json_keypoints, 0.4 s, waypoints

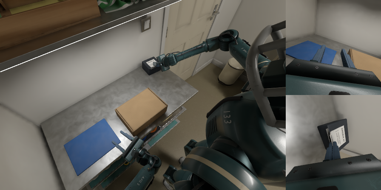R 656 -273 99, 68 -15 -72, 70 -16 70, 0. L 413 292 129, 99 17 -3, 17 -99 3, 51. Base. Camera 166 344 788, 43 -40 -81, -70 -71 -2
{"right": {"points": [574.0, -254.3, 185.3, 648.7, -271.0, 92.3, 662.7, -274.2, 106.3]}, "left": {"points": [295.0, 271.7, 132.1, 419.1, 256.8, 129.6, 407.4, 326.3, 127.5]}, "base": [0.0, 0.0, 0.000]}

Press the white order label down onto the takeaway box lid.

{"right": {"points": [560.4, -230.2, 246.0, 635.1, -247.0, 153.0, 649.0, -250.2, 167.0]}, "left": {"points": [294.9, 271.8, 132.1, 419.0, 256.8, 129.6, 407.3, 326.3, 127.6]}, "base": [-0.1, 0.1, 0.000]}
